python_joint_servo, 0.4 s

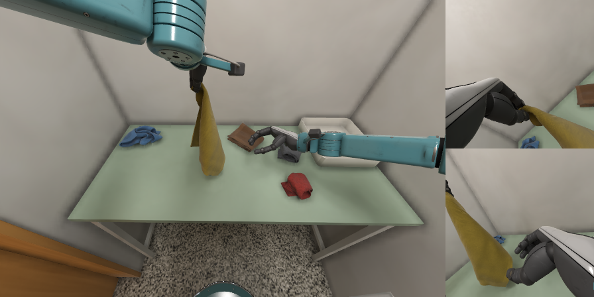R joints 91 58 -114 94 17 21 134, 527 -152 974, -14 90 -40, 99 15 -1, 34, tips 15 22 124, 21 71 126, 4 72 125. L joints 143 10 -119 102 71 -65 92, 556 24 1182, 35 10 -93, -94 7 -34, 0, tips 15 -39 125, 21 -53 126, 4 -47 125. Torso joints 309. Base. Head -5 46. Camera 148 -7 1365, 69 -6 -72, -9 -100 0
right.servo_j([1.592, 1.004, -1.994, 1.647, 0.299, 0.366, 2.340])
right.gripper.move(0.034)
right.move_thumb(0.015, 0.022, 0.124)
right.move_index(0.021, 0.071, 0.126)
right.move_middle(0.004, 0.072, 0.125)
left.servo_j([2.499, 0.183, -2.081, 1.784, 1.237, -1.134, 1.612])
left.gripper.move(0.000)
left.move_thumb(0.015, -0.039, 0.125)
left.move_index(0.021, -0.053, 0.126)
left.move_middle(0.004, -0.047, 0.125)
torso.move(0.309)
base.move(0.000, 0.000, 0.000)
head.move(-0.088, 0.803)

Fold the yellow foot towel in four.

right.gripper.move(0.035)
right.move_middle(0.004, 0.071, 0.125)
left.move_thumb(0.020, -0.074, 0.108)
left.move_index(0.019, -0.029, 0.114)
left.move_middle(0.005, -0.035, 0.119)
